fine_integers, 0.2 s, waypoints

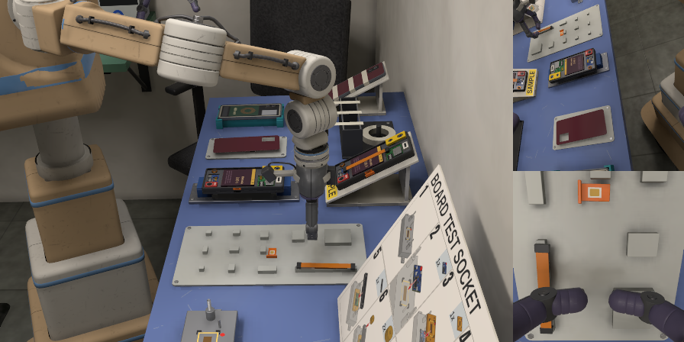R 394 -512 53, 0 0 -100, 44 90 0, 15, tips 0 -16 130, 0 15 131. L 297 65 302, -10 -74 -67, -83 43 -35, 126, tips 0 75 146, 0 -74 147. Base. Camera -22 -1456 800, 27 81 -51, 93 -35 -6
39352,-51190,5296,-7098,-30590,-54,1482,0,-1622,12976,0,1520,13072,29695,6513,30152,11474,-22306,9180,12610,0,7458,14601,0,-7409,14653,0,0,0

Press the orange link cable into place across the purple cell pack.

39137,-54706,4329,-7227,-30636,-5,1493,0,-1590,13055,0,1565,13102,29682,6535,30150,11466,-22308,9194,12610,0,7458,14600,0,-7410,14652,-6,-7,-4
